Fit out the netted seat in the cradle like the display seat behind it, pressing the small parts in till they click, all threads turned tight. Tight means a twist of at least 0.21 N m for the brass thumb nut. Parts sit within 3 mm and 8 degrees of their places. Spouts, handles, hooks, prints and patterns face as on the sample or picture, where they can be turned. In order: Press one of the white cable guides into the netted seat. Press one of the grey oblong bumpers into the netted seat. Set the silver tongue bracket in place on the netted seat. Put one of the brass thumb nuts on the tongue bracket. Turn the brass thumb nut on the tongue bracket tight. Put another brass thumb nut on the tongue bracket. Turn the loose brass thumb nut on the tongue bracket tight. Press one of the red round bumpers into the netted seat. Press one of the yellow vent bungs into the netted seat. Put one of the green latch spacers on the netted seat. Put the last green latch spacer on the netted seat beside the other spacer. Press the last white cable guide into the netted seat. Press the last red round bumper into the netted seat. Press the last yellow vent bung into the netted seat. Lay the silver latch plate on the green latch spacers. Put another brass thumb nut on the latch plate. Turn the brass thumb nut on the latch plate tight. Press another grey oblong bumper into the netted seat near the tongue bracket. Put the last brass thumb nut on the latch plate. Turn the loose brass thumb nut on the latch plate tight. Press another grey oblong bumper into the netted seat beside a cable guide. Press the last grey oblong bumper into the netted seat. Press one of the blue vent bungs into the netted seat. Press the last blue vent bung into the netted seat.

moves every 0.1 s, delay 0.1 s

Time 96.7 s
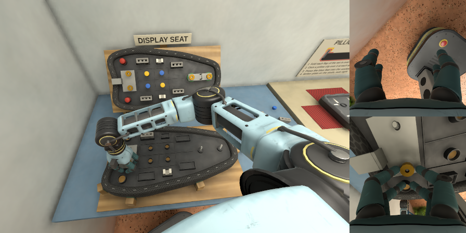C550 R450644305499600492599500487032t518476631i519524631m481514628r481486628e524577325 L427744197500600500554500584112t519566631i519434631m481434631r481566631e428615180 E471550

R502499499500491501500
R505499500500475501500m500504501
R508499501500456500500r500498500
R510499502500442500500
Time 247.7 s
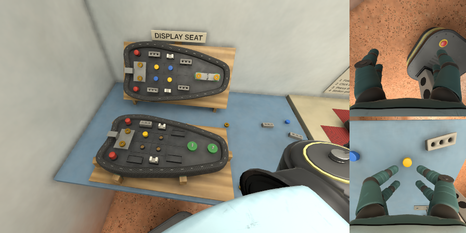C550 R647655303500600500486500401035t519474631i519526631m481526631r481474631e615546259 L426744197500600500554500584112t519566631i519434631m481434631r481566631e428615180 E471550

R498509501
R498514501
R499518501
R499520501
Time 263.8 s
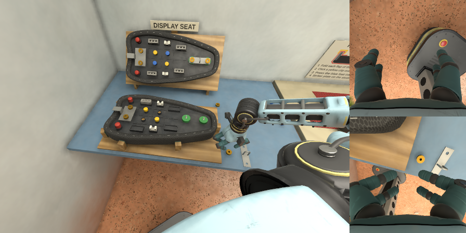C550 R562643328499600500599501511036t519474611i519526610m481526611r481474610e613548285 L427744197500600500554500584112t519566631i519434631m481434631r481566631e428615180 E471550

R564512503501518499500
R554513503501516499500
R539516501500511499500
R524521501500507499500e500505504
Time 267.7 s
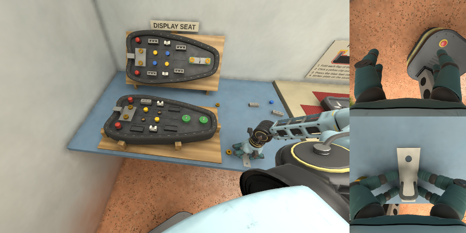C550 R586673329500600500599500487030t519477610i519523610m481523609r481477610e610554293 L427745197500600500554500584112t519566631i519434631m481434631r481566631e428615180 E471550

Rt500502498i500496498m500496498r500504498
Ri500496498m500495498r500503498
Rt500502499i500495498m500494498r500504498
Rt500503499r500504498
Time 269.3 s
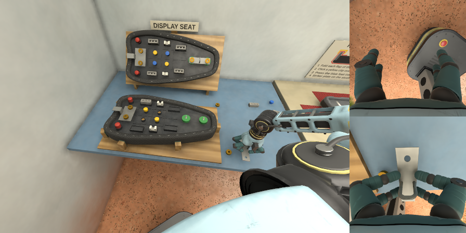C550 R579656334500600500595500470022t519481608i519519608m481519608r481481608e612550289 L427745197500600500554500584112t519566631i519434631m481434631r481566631e428615181 E471550

R439463538500548500500t500508495i500488492m500487492r500512492
R437466539500548500500
R435469539500548500500t500509494i500487491m500486491r500514491
R434473539500549500500
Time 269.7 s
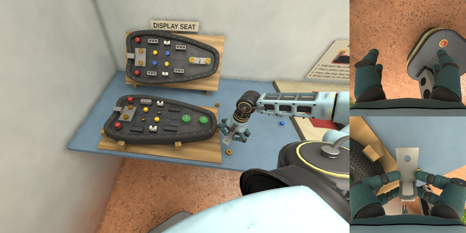C550 R560644346500600500567500426022t519481608i519519608m481519608r481481608e607556300 L427745197500600500554500584112t519566631i519434631m481434631r481566631e428615180 E471550

R433477540501549500500i500486490m500485490r500515490e462518549
R433480540501548500500e455515549
R438483537501545500500e454509544
R446486532501539500500e458508535
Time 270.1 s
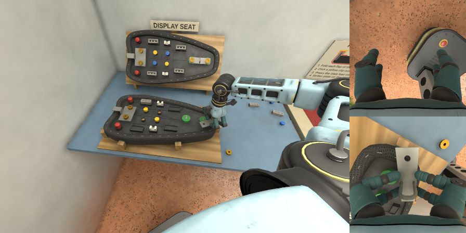C550 R541638358500600500525499403022t519481608i519519608m481519608r481481608e597561312 L427745197500600500554500584112t519566631i519434631m481434631r481566631e428615180 E471550

R460495524501529500500e466506525
R475508514
R488517506501508501500
R496518502
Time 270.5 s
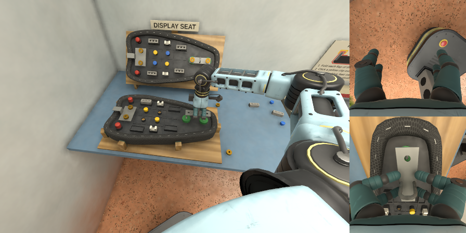C550 R526637367501600500488500401022t519481608i519519608m481519608r481481608e584564322 L427745197500600500554500584112t519566631i519434631m481434631r481566631e428615180 E471550

R499513500
R500507499
R500503499
hold
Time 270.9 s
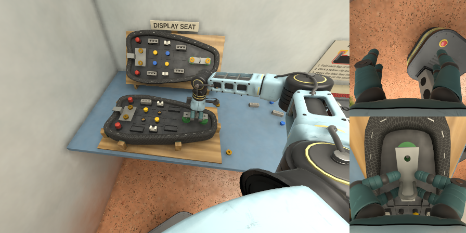C550 R525641368500600500486500401022t519481608i519519608m481519608r481481608e583565323 L427745197500600500554500584112t519566631i519434631m481434631r481566631e428615180 E471550

hold
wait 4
R501498498
hold
hold
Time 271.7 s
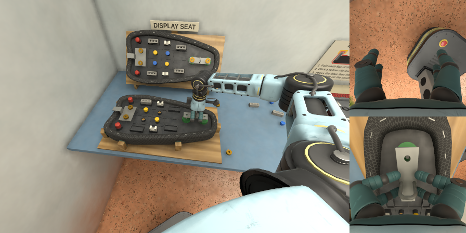C550 R525642368500600500486500401022t519481608i519519608m481519608r481481608e584565322 L427745197500600500554500584112t519566631i519434631m481434631r481566631e428615180 E471550

hold
R500499499
R500500499
R499501499
R499503499500501499500
R500504499
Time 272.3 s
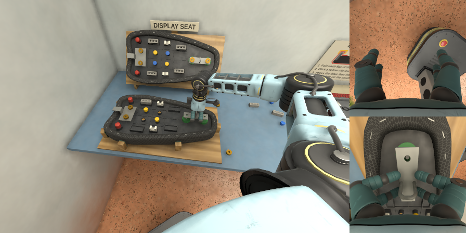C550 R525642368500600500486500401022t519481608i519519608m481519608r481481608e583565323 L427745197500600500554500584112t519566631i519434631m481434631r481566631e428615180 E471550

R500505499
R500505499500500500500
R500505498
R500505498
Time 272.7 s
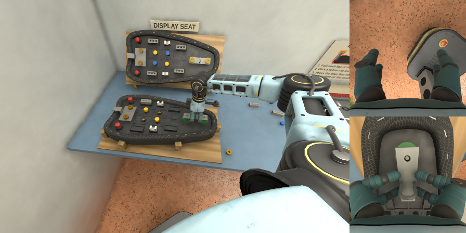C550 R525644368501600500486500401022t519481608i519519608m481519608r481481608e583566323 L427745197500600500554500584112t519566631i519434631m481434631r481566631e428615180 E471550

R500505499
R500505499
R500506499
R500505499
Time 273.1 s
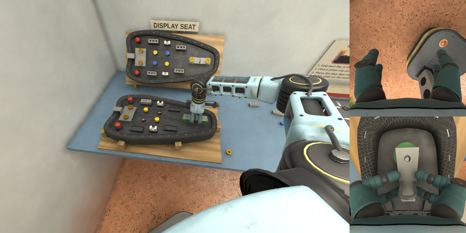C550 R525646368501600500486500401022t519481608i519519608m481519608r481481608e582567323 L427745197500600500554500584112t519566631i519434631m481434631r481566631e428615180 E471550

R500503499
Rt500510494i500485490m500484489
hold
hold
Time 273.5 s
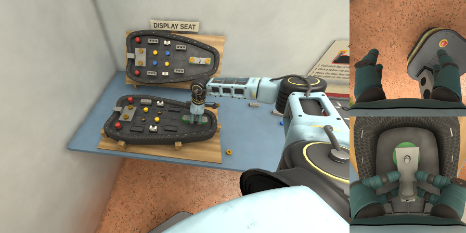C550 R525647368500600500486500401022t519481608i519519608m481519608r481481608e582567323 L427745197500600500554500584112t519566631i519434631m481434631r481566631e428615180 E471550

hold
R500500499t500508495i500488493m500488492r500512493
Rt500503499i500496498m500496498r500504498
Rt500499500i500501500m500501500r500499500
Rt500497500i500503500m500503500r500496500
Rt500495501i500505501m500505501r500495501
Rt500493503i500507503m500508503r500493503
Rm500505503
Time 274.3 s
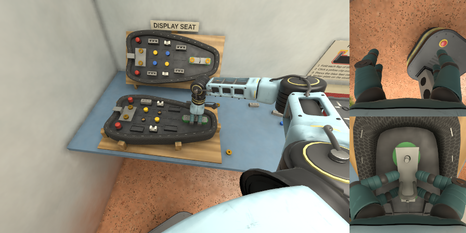C550 R525647368500600500486500401029t519477609i519522609m481523609r481478609e582567323 L427745197500600500554500584112t519566631i519434631m481434631r481566631e428615180 E471550

hold
R501498499
R501492499
R500483499
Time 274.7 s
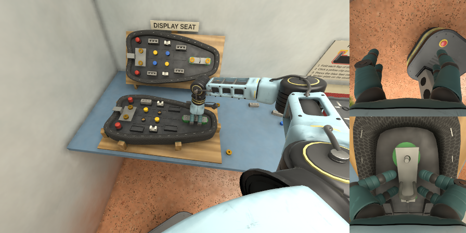C550 R525647368501600500486500401037t519473611i519526611m481527611r481474611e582567323 L427745197500600500554500584112t519566631i519434631m481434631r481566631e428615180 E471550

R500468499
R500457499
R500457499
R500465499
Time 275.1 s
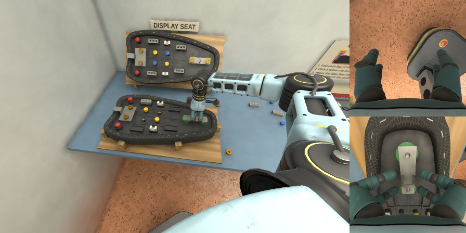C550 R525639368500600500486500401037t519473611i519526611m481527611r481474611e584564322 L427745197500600500554500584112t519566631i519434631m481434631r481566631e428615180 E471550

R500479499
hold
R500496499
hold
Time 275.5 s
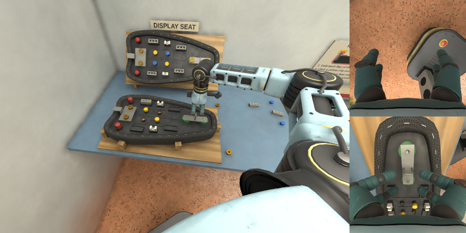C550 R525630368500600500486500401037t519473611i519526611m481527611r481474611e585562322 L427745197500600500554500584112t519566631i519434631m481434631r481566631e428615180 E471550

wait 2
Rt500498502i500502502m500502502r500498502
Rt500490511i500511511m500511511r500489511
Rt500477518i500525518m500525518r500475518
Rt500469516i500533517m500533517r500467517
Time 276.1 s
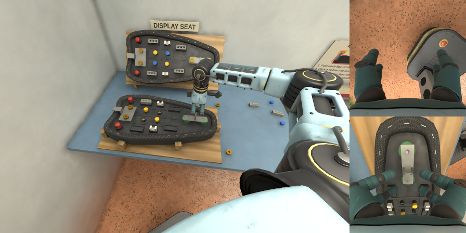C550 R525630368501600500486500401050t518467618i519532618m481533618r481468617e585562322 L427745197500600500554500584112t519566631i519434631m481434631r481566631e428615180 E471550

Rt500475509i500528510m500528510r500472510
Ri500518503m500518503r500482503
Rt500492500
Rt500496500
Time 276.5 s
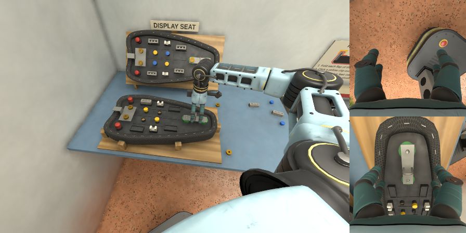C550 R525630368501600500486500401111t518437631i519564631m481564631r481436631e585562322 L427745197500600500554500584112t519566631i519434631m481434631r481566631e428615180 E471550

hold
R501497498500499500500t500512500i500488500m500488500r500513500
R503494497500497500500t500512500r500513500
R507490493500490501500t500511500i500489500m500489500r500512500
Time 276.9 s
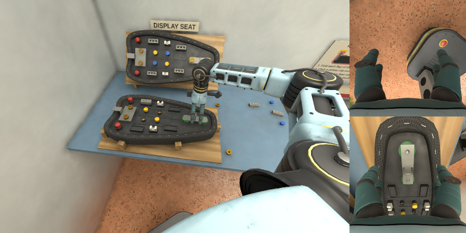C550 R525630367501600500486500401104t518441632i519560632m481561632r481440632e585562322 L427745197500600500554500584112t519566631i519434631m481434631r481566631e428615180 E471550

R513489487500481501500t500510499i500490499m500490499r500511499
R520488481500471501500t500511500i500489500m500489500r500511500
R527489475500463501500t500511500i500489500m500489500r500512500
R531492472499458501500t500512500i500488500m500488500r500512500
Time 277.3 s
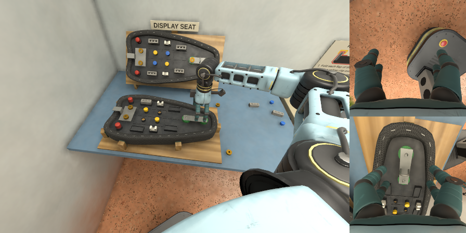C550 R530627364500600500509500400077t518454631i519547631m481548631r481454631e592560317 L427745197500600500554500584112t519566631i519434631m481434631r481566631e428615180 E471550

R532498470499455502500t500512500i500489500m500489500r500512500
R532505470499453502500t500512500i500489500m500489500r500512500
R531512471498453501500t500505500i500489500m500489500r500506500
R531517472498453501500t500505500i500495500m500495500r500505500
